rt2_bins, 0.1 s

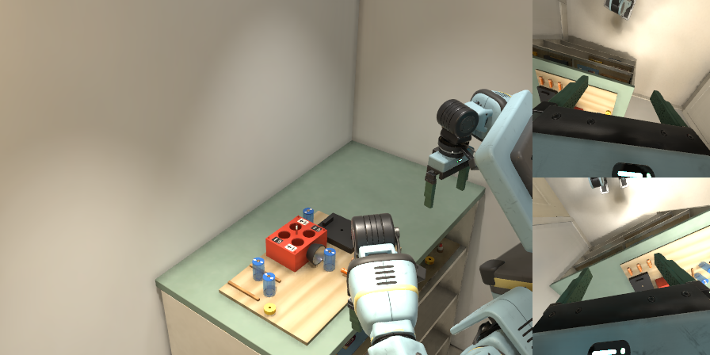R 432 -6 1178, 0 0 -100, 0 100 0, 110. L 290 383 1152, 6 -16 -99, -23 96 -17, 110. Base. Camera -299 1060 2031, 68 -49 -54, -60 -80 -3

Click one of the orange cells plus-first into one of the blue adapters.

0 128 128 128 128 128 128 0 129 131 121 124 128 128 0 128 128 128
